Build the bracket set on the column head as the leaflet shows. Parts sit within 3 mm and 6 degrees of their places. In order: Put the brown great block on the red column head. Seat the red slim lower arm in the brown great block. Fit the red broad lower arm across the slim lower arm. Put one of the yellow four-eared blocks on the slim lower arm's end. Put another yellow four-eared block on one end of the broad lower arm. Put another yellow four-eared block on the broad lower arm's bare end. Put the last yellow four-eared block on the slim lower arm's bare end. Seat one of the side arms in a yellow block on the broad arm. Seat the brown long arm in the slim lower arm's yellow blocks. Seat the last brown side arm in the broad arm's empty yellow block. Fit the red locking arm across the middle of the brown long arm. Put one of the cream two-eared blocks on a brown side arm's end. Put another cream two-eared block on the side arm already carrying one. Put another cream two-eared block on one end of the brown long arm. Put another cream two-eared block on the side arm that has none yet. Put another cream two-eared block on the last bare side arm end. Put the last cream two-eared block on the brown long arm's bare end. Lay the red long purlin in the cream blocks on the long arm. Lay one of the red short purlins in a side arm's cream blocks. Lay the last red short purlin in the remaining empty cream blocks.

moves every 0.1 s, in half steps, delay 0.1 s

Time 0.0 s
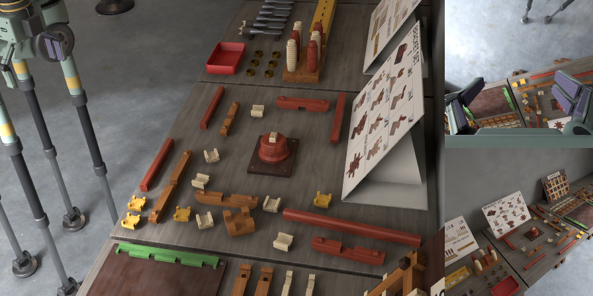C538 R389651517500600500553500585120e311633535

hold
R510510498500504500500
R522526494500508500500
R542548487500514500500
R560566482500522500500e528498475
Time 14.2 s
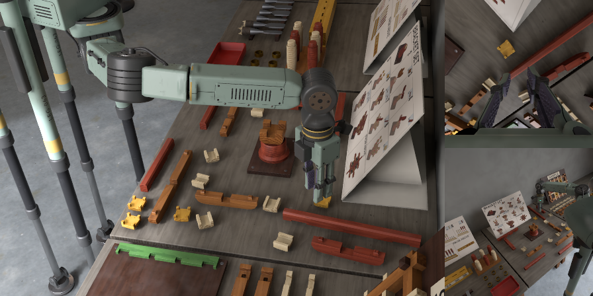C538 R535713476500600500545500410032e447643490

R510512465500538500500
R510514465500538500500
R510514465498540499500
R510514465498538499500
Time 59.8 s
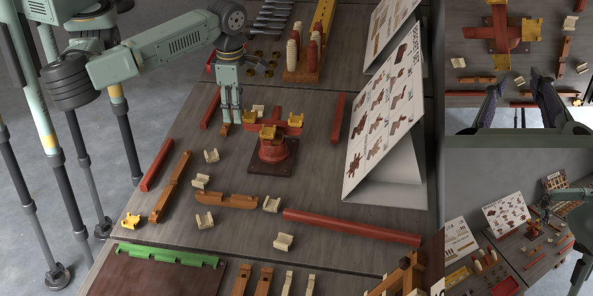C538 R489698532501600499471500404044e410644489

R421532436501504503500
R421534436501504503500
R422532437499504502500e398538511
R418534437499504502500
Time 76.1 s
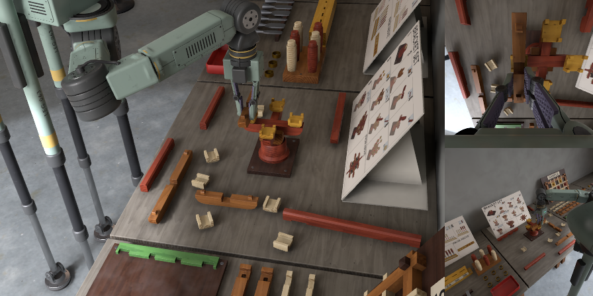C538 R500698536500600500596500473019e424650489

R500508500501500498500
hold
hold
hold
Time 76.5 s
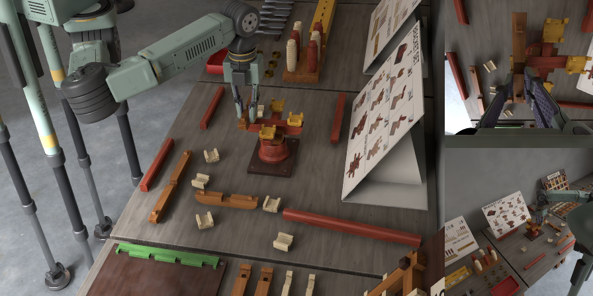C538 R500699536501600500596499473019e424651489

R501502498500500500511
hold
R500502500
hold
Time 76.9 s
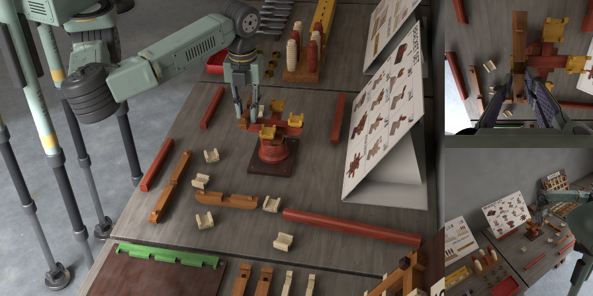C538 R500699536501600500596499473030e424651489

hold
R500488500
R500468500
R484456491
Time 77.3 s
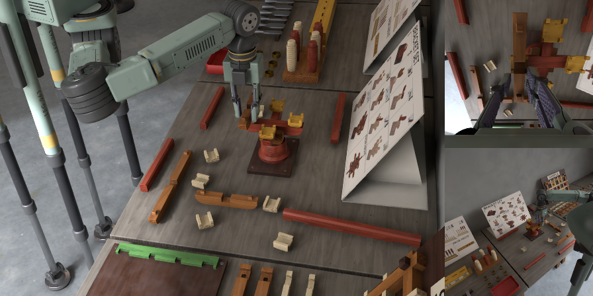C538 R500696536501600500596499473030e424649489

R460458477500500500503e452474500
R434470461e421480497
R416486452e398496496
R409508449e382498502
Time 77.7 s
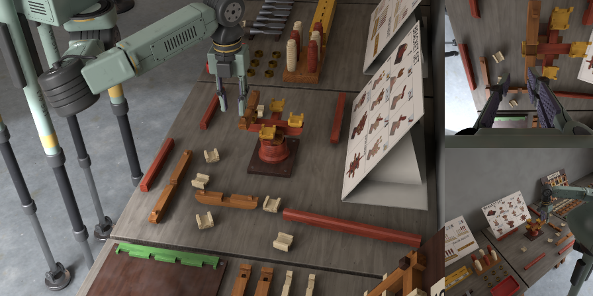C538 R488690529501600500596499473033e408646488

R403526446e373494514
R408542450501502503500e385518515
R415558454e396542515
R424572455
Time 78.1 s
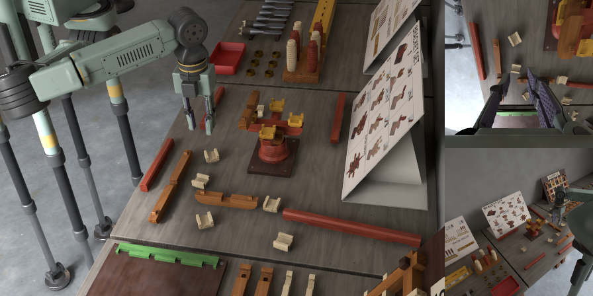C538 R471696520501600500596499473033e389647490

R428578459
R433578463
R440572466
R451560473
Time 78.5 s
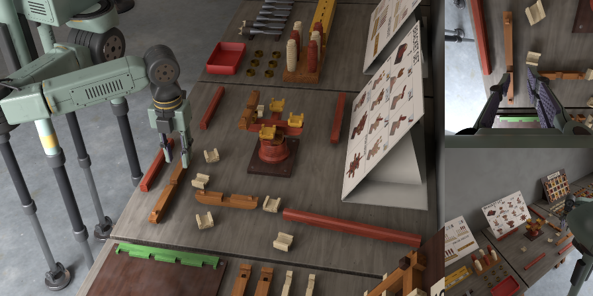C538 R455714510501600501596500473033e365661496

R463544480
R479524489497502501500
hold
hold
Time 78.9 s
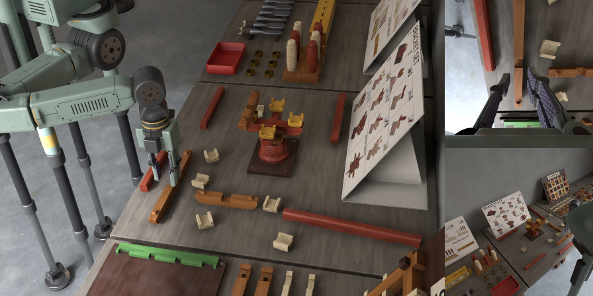C538 R449721507500600500596500472033e360665500

R500500500
hold
R500504500
R500514500
R499528497
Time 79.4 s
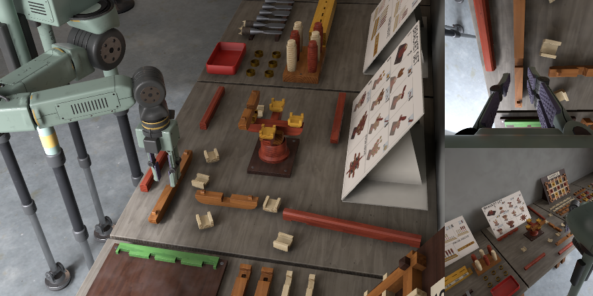C538 R449721507500600500596500472033e360665500

R499538497
R500538500
R499532502
R500522500
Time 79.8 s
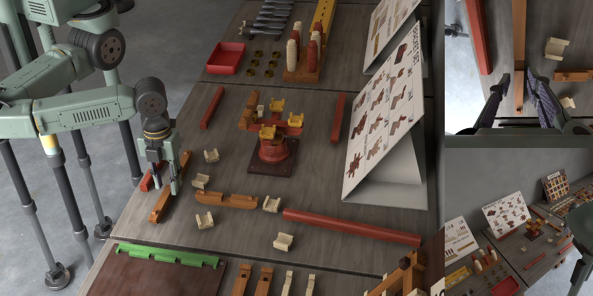C538 R449729507500600500596500472033e359669500

hold
R500502500
R500500500500500500467
R500500500
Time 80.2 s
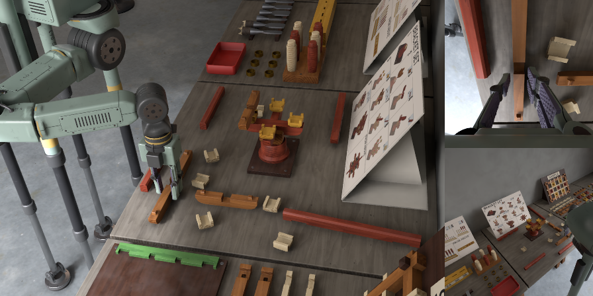C538 R449731507500600500596500472033e359670500

hold
hold
hold
hold
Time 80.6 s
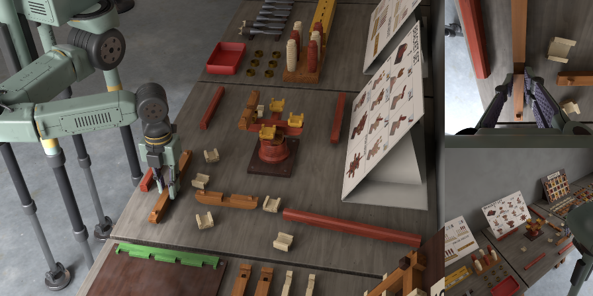C538 R449731507500600500596500472019e359670500

hold
hold
R502488501
R506472502
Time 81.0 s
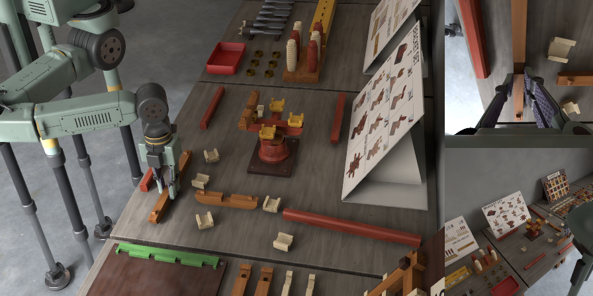C538 R449731507500600500596500472019e359669500

R520454509
R539440514
R554430521
R562422524
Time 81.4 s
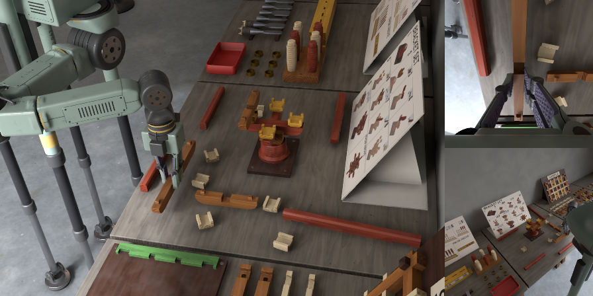C538 R455720509500600500596500472019e368663495

R565418525
R565420525
R567422526
R569424527
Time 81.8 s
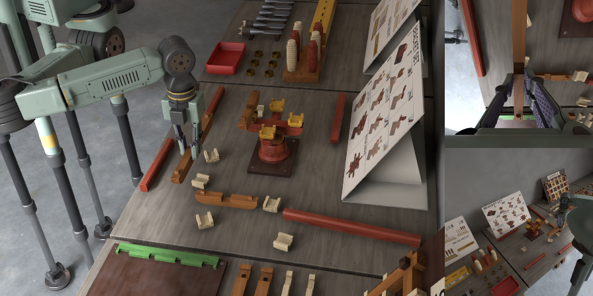C538 R469703515500600500596500472019e385652490

R579432529
R585444531500498500500
R592458534
R595474538
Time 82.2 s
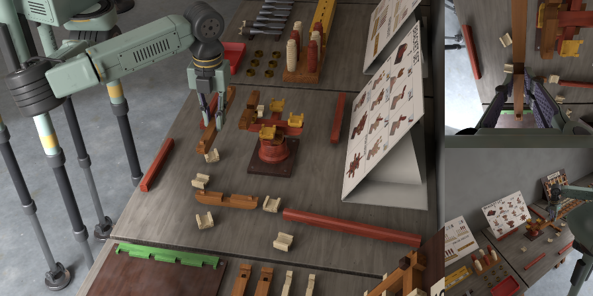C538 R486689521499600500596501473019e406642490

R598488539501500498500
R597500537
R579510529
R558516522
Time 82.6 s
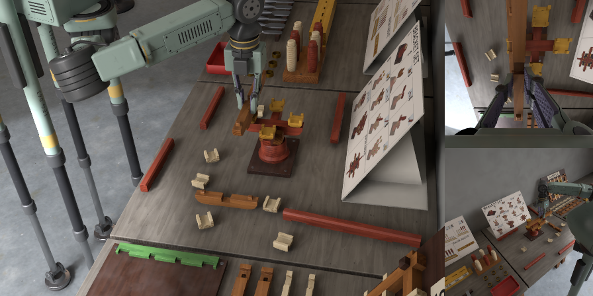C538 R504687529499600500596501473019e423639492

R539524514
R527530509
R516532504
R506528502
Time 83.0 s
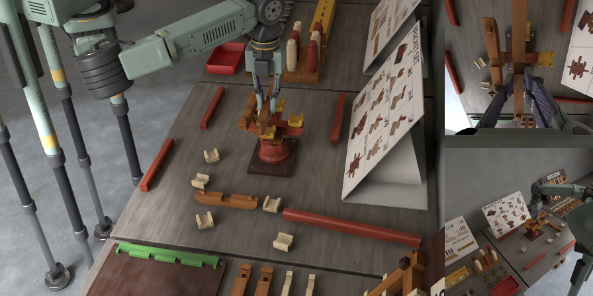C538 R514693532500600500596500473019e433642494

R502518501
R500506500
hold
hold
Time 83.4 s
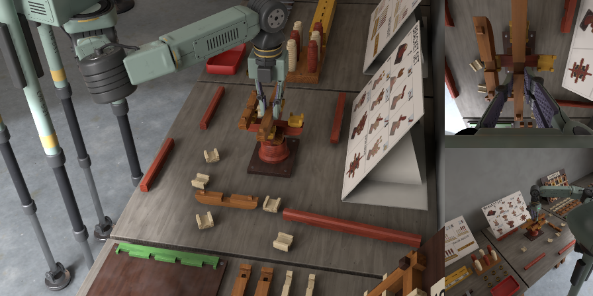C538 R514696533500600500596500473019e433643493

R501502498500498500500
R501506498
R500510500500498500500
R500510500
R500512500
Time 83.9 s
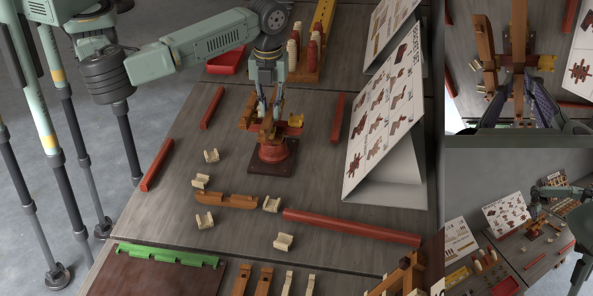C538 R514697532500600500597500474019e433643493

R500512500
hold
R500502500
hold
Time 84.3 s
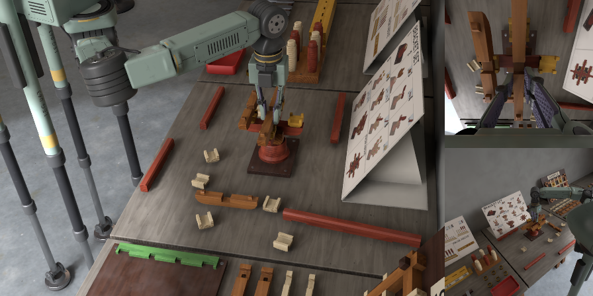C538 R514699532500600500597500474019e433644493

hold
R500502500500500500511
hold
hold
hold
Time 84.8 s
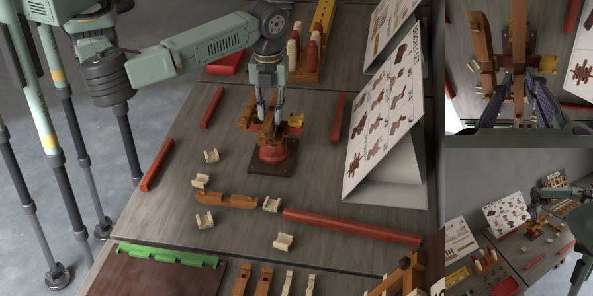C538 R514699532500600500597500474030e433645493

R500488500
R500468500
R495458496500506500500
R488460488500514500500
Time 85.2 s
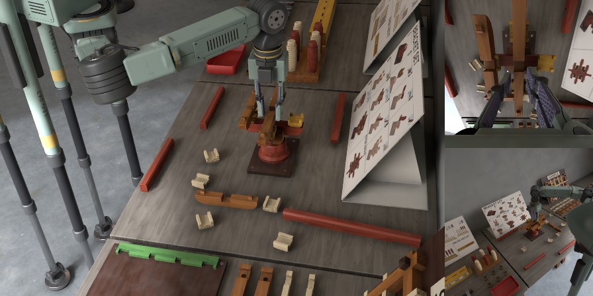C538 R514694532500600500596500473030e433642493

R482470481500524500500
R475484477500532500500
R470494472500538500500
R469498470500540500500
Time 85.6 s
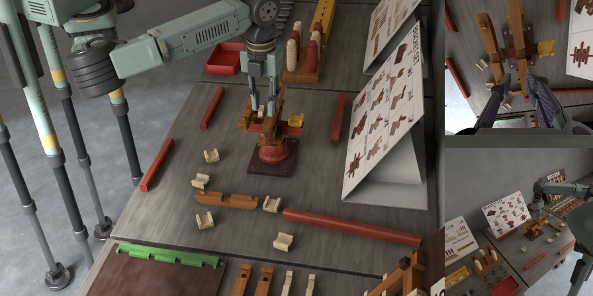C538 R510690528500600500590500456030e428639493

R469500470500540500500
R469500470500540500500
R469500470500540500500
R469502470500540500500
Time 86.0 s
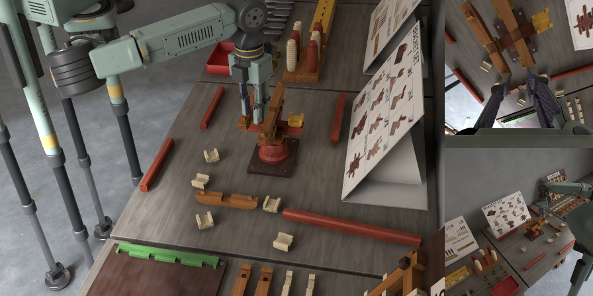C538 R502690521501600500570499428030e417637492

R471506471500538500500
R470514472499538502500
R469522472501538503500
R469530470502540501500
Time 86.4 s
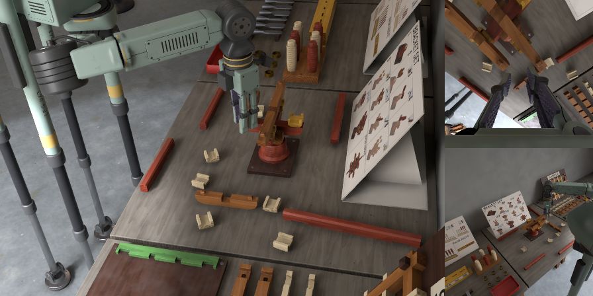C538 R497692516500600500550499413030e411636492

R469538470500540500500
R470544472500538500500
R471548471500538500500
R469548470500540500500
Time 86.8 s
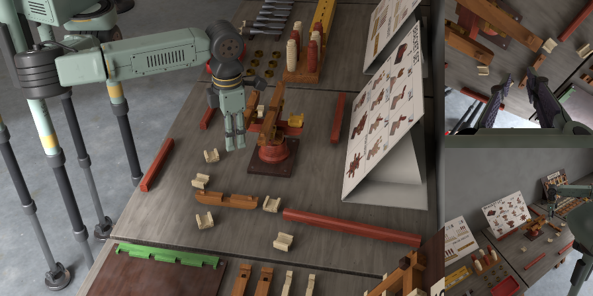C538 R491700509500600500523500403030e403637491

R469548470500540500500
R469548470500538500500
R470548472500538500500
R470550472500538500500
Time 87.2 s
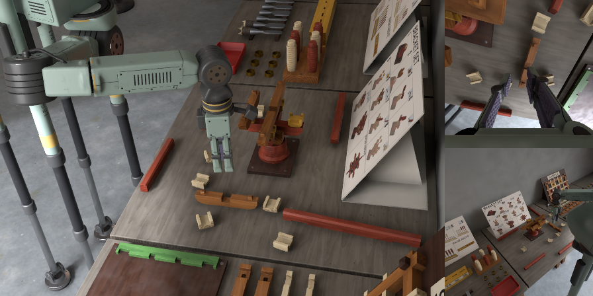C538 R483712502500600500490500400030e394641491

R477546477500530500500e477522497
R483540484500520500500
R492528492498510499500
R497514497
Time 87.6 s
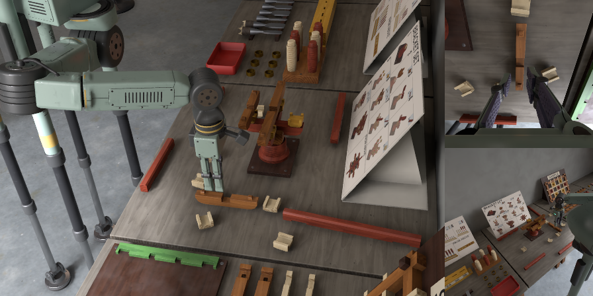C538 R480720498501600500474500403030e390645490

hold
hold
R497512501499500502500
R497528501
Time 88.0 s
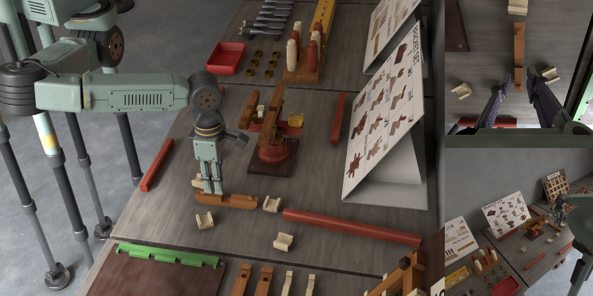C538 R479722498500600500474500403030e391645490

R499538502
R500538500
R500532500
R500524500
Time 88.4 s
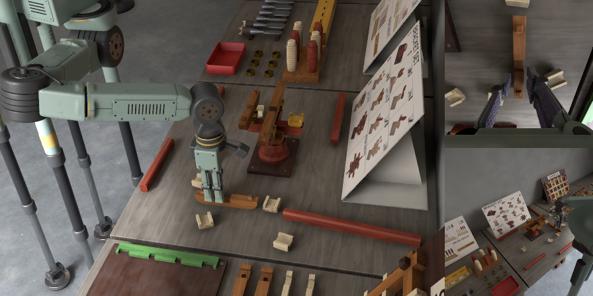C538 R479729498500600500474500403030e391649489

hold
hold
hold
R500500500500500500470
hold
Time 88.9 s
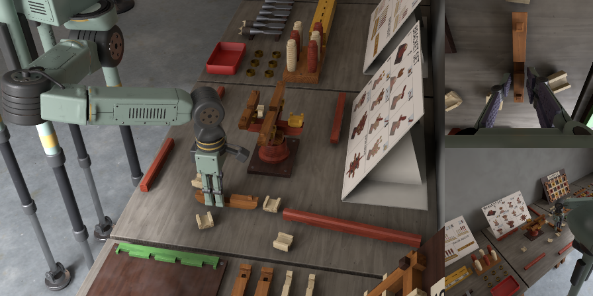C538 R479731498500600500474500403030e392649489

hold
hold
hold
hold
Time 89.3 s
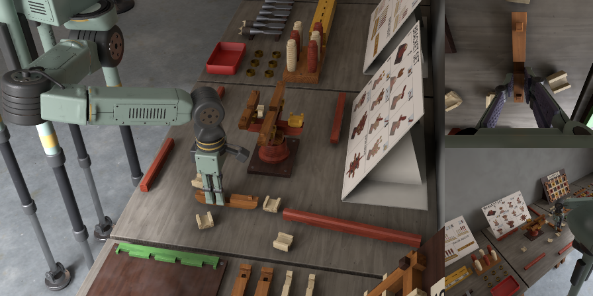C538 R479731498500600500474500403019e392649489

hold
hold
hold
hold
R500480500
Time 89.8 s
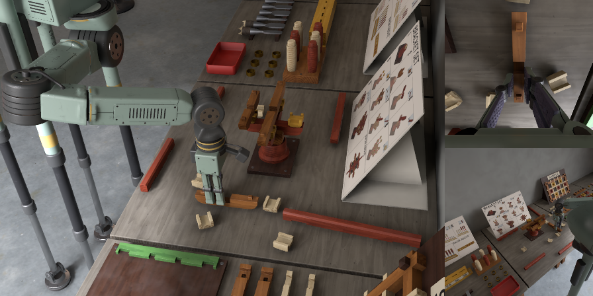C538 R479731498500600500474499403019e392649489

R500454500
R500424500
R500402500
R500392500502500501500
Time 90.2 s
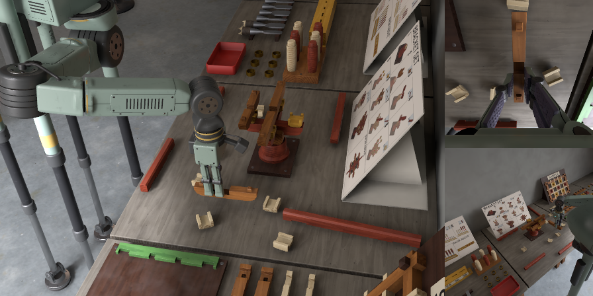C538 R479722498500600499474499403019e390645490

R500390500e494462515
R503390499e498490504
R503392499e503488503
R507404503500494500500e510476506
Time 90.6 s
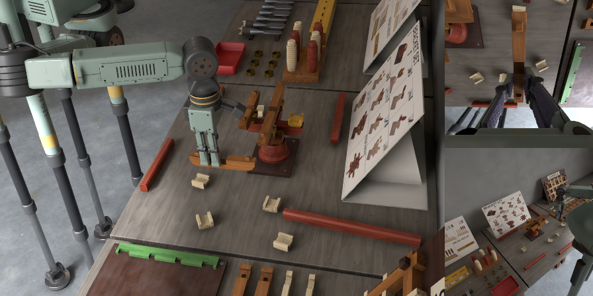C538 R479695498501600500474500403019e389637493

R513418510500486500500
R525446517501476503500
R535470521499468502500
R540490523500464500500
